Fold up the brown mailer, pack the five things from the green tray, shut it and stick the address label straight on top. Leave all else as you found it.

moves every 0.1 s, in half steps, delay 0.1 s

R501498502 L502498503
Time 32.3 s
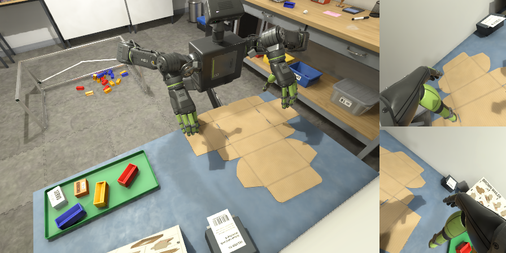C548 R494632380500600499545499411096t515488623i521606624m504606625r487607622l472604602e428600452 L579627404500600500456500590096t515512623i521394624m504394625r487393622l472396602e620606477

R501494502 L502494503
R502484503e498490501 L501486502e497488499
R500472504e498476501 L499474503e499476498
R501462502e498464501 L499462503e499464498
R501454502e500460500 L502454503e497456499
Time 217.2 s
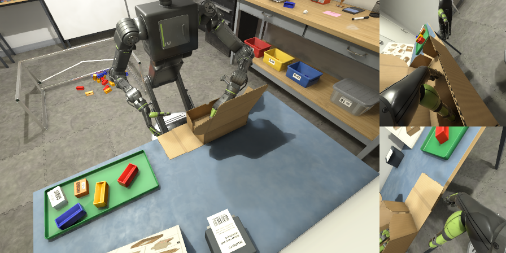C548 R462682420594534494474557422096t515488623i521606624m504607625r487607621l472605602e382663506 L531681428510597479586502550096t513512623i520394624m503394625r487393621l472396603e572643518

R500448488497486502500
R498432485492482502500
R504432479490482503500
R513434479489484504500i503501500
R520436482488486502500i503501500
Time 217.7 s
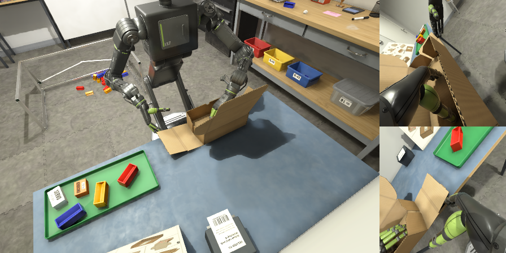C548 R463670416593536503482554418096t515488623i519605624m504607625r487607621l472605602e378662494 L531681428510597479586502551096t513512623i519394624m502394625r487393621l472396603e572643518

R529438491489484504500i503500500
R534440499490482506500
R540444503488480507500i501500500
R544448505488480507500
R551452509486478508500i500502499
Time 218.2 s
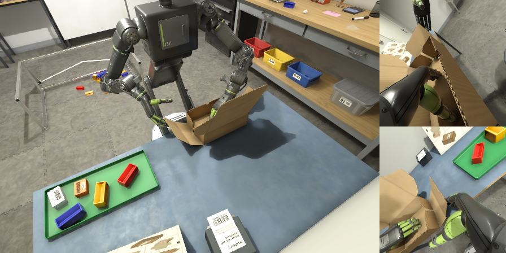C548 R470654415590541513492544411096t515488623i522604625m504607625r487607621l472605602e378660478 L531681428510597479586502551096t514512623i520394624m502394625r487393621l472396603e572643518

R554458511486476508500
R555466513484474509500i500502499
R557472512483472510500i500504499
R554482511476466514500
R550490511471460518500i501504499
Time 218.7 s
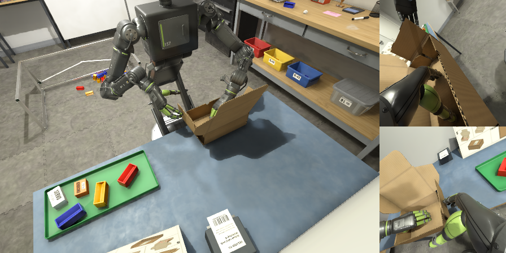C548 R483644419582551525510531405096t515488623i521604625m504607625r487607621l472605602e386658460 L531681428510597479586502551096t514512623i520394624m502394625r487393621l472396603e572643518

R548498512467458518500
R546502509469460515500
R528502505482474508500
R510500501493490504500i500501500
hold
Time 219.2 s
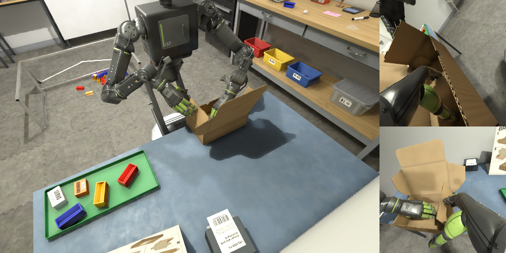C548 R494644422564569534538510408096t515488623i521606624m504607625r487607621l472605602e393653447 L531681428510597479586502551096t514513623i520394624m502394625r487393621l472396603e572643518

hold
hold
Ri500499500
R504498500
Ri500499501
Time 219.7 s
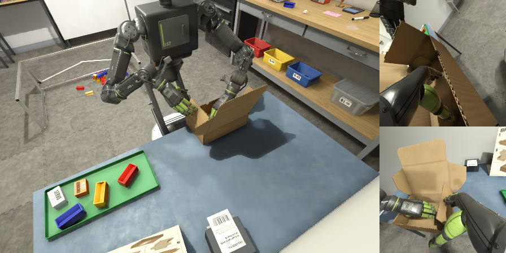C548 R494644422563570534539510408096t515488623i521607623m504607625r487607621l472605602e393652447 L531681428510597479586502551096t514513623i520394624m502394625r487393621l472396603e572643518

Ri501498501
R503500501
hold
hold
Ri501498501
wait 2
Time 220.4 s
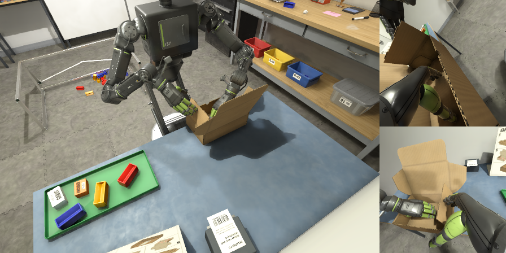C548 R494644422563570534539510408096t515488623i521607624m504607625r487607621l472605602e393653447 L531681428510597479586502551096t514513623i520394624m502394625r487393621l472396603e572643518

R497512495480476488500
R491524489460452477500i502498500
R488528486453448473500
R490526487455452477500e451474507
R495526487458454478500e472482499
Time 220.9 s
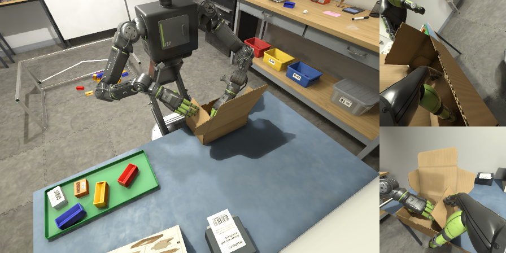C548 R492648421563569535561483423096t515488623i522605624m504607625r487607621l472605602e383650451 L531681428510597479586502551096t514513623i520394624m502394625r487393621l472396603e572643518

R500524484460456477500i500496502e502504503
R506526483459458475500i500494502e534530511
R512528480455456472500i499495502e565548510
R516528480454452471500t500502501i499496501m500498500r500498500l500498501e581546498
R519520480458458473500i499501500
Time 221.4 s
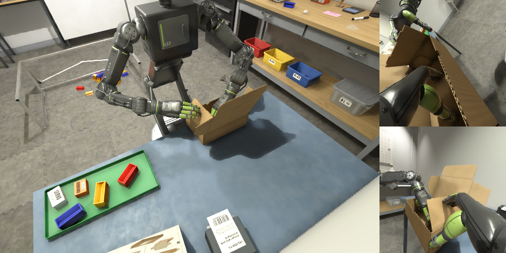C548 R492655415565568533576445465096t515488623i522601626m504606625r487607621l472605602e387654453 L531681428510597479586502551096t514513623i520394624m502394625r487393621l472396603e572643518

R520512482463466479500t500504501i499501500m500496500r500496500l500498501
R519506485466470484500t500507502i500498501
R517506486467470486500t500516503i500490501m500496500r500496500l500497502
R517506486467470486500t500527503i500484502m500493501
R517508486468472488500t501529502i500484501m500492501r500496500l500497502
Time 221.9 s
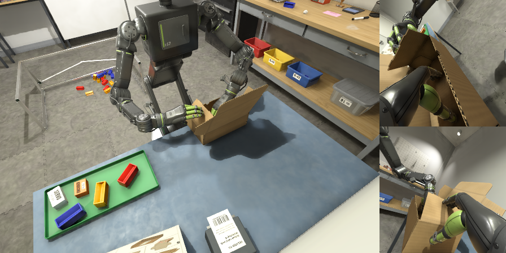C548 R496658410569565532566426511087t515497626i521597627m504601625r487602621l472602604e404657447 L531681428510597479586502551096t514513623i520394624m502394625r487393621l472396603e572644518

R517508486469474490500t501531498i500484499m500491500
R520508487468476492500t501524497i500489498m500493500r500495500l500496502
R528508496470486508500t499515497i500494497m500497499r500495500l500496502
R533508507472500524500t497513495i500490496m500490499r500491500l500492503 Lt501497501
R533512514472506532500t496508495i500493497m500492499r500486500l500487503 Li502500500
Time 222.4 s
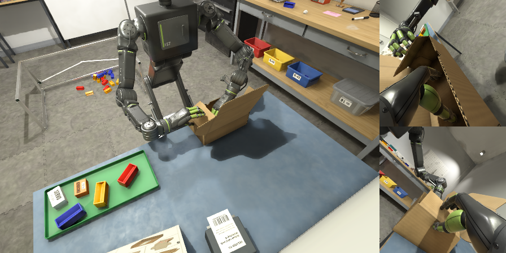C548 R499660406566570527556430545045t521523627i521578627m504589626r488595621l472596607e414652439 L532681428510597479586502551096t514514622i519395624m502396625r487393621l472396603e573644518

R530518513470508533500t496504497i500497499m500496500 Lt501496501
R525524509471508534500t496499499i500503500m500501500r500495500l500497500
R523530508472508532500t496495500i500506500m500501500r500499500l500500499
R515530506474510528500t497490500i500510500m500502500r500503500l500504500 Lt501495502
R506528503476508523500t498495500i500504500m500498500r500499500l500499500
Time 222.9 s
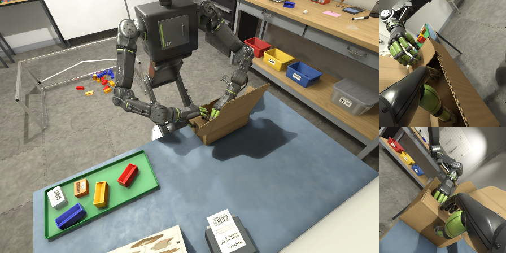C548 R504665407542591502575464555048t517517624i521577625m504583625r488582621l472584609e412648436 L532682428510597479586503551096t514515622i519394624m502396625r487393621l472396603e572644518

R500524500482506517500t499497500r500499500
R496520497486506512500t499504500i501499500m500496500r500495500l500496500
R495516496490504508500t500504500i500498501m501500500r500495500l500495500
R494514494494502506500t500508499i500495500m500499500 Lt501497501
R493514495497502506500t501507499i500494500m500499500r500497500l500497500
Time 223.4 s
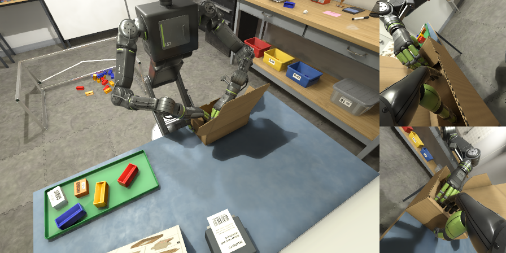C548 R504671406529595486582483555052t515515624i521583625m504581625r488579621l472581609e411648435 L532682428510597479586503551096t514514622i519394624m501395625r487393621l472396603e572644518

R493512495497502506500i500494500m500498500l500498500
R496512497492504514500t500504500i500494500m500497500r500497500l500497500
R500512500487508521500t500503500i500495500m500497500r500497500l500497500
R500508500489506517500t500503500i500495500m500497500r500497500l500497500
R496502497t500503500i500495500m500497500r500497500l500497500
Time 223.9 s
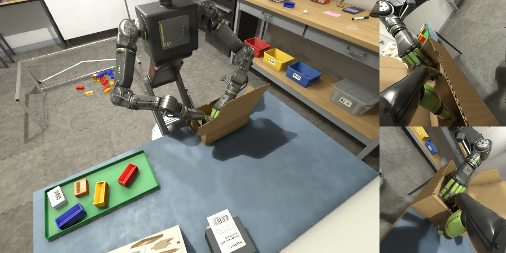C548 R502675405518596478585496552040t516523624i521578625m504578625r488574621l473576609e411647434 L532682428510597479586503551096t514514622i519394624m502395625r487393621l472396603e572644518

R494500497t500503500i500495500r500497500 Lt501496502
R493498495t500503500i500495500m500497500r500497500l500497500
R493498495t500503500i500494500m500497500r500497500
R494498497t500504499i500494499m500496500r500499500l500497500
R495498498t500506499i500493499m500496500r500499500l500497500 Lt501497501
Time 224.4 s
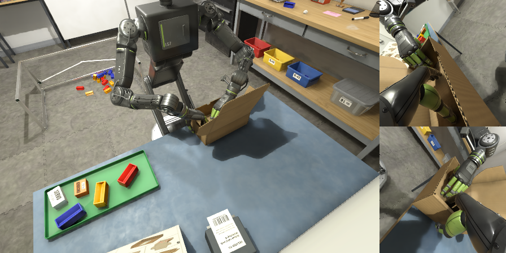C548 R501675405514596476586500551032t516527624i521574626m504574625r488571622l473572609e411646434 L532682428509597479586503551096t514514622i519394624m502395625r487393621l472396603e572644518

Rt500506498i500492498m500496499r500498500
Rt500506499i500491499m500495499l500498500
R496500497t500506499i500491499m500495499l500498500
Rt500506499r500498499
Rt501508498i500490498m500494499r500497499l500498500
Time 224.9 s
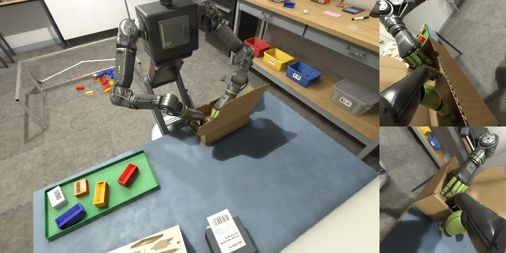C548 R501675405515596476586500551023t516533623i521572626m504571625r488569622l473568609e411646434 L532682428509597479586503551096t514513622i519394624m502395625r487393621l472396603e572644518

R495496496t501510497i499489497r500498500l500498500
R494492497t501511496i499488497m500493498 Lt501498501
R493488495t501512496i499487497
R493484495t501513496r500497499l500499500
R495482496t501514495i500487497m500493498
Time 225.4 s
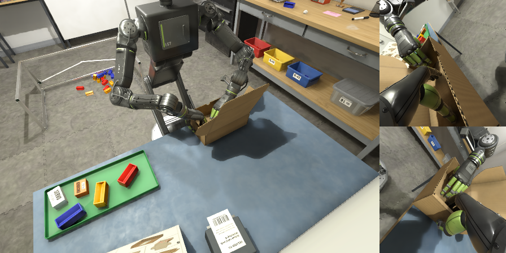C548 R500675404514596477586500552021t516534623i521571625m504570625r488568622l473566609e411646433 L532682428509597479586503551096t513513622i520393624m502394625r487393621l472396603e572644518

R498484497t500515495i500486497m500493498 Lt502499501
R499484498t500516494i500485496m500492498l500499500
R499486498t500517493i499485496
R499488498t501518493i499484496m501492498l500499500
Rt501519492r500498500
